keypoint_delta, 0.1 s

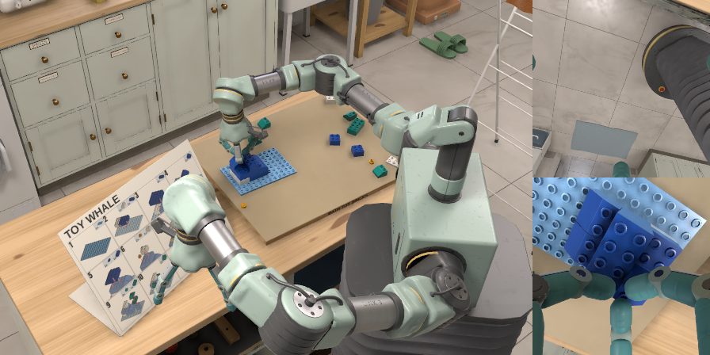R -65 1282 1455, 10 99 6, -85 12 -52, 11, tips 0 -14 133, 11 6 132, -11 6 132. L -126 1054 812, 0 100 0, 10 0 99, 142, tips 0 82 147, 71 -41 147, -71 -41 147. Base. Camera 2253, 1 68 73, 100 -1 0

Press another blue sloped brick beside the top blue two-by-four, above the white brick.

R502502498503499502496500497t500500500i501502501m498501501 L500500500499500501499500501 B500500500
